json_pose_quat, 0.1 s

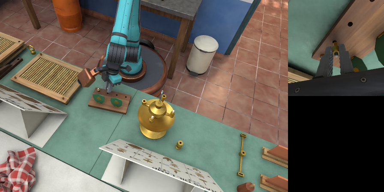R 546 65 55, 22 -14 -97, 55 84 0, 13. Camera 1095 395 890, -56 -14 -81, -34 94 8
{"arm": {"position": [0.546, 0.065, 0.055], "rotation": [0.125, 0.284, 0.950, -0.038], "gripper": 0.013}}

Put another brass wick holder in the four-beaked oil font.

{"arm": {"position": [0.536, 0.100, 0.096], "rotation": [0.124, 0.292, 0.947, -0.039], "gripper": 0.000}}
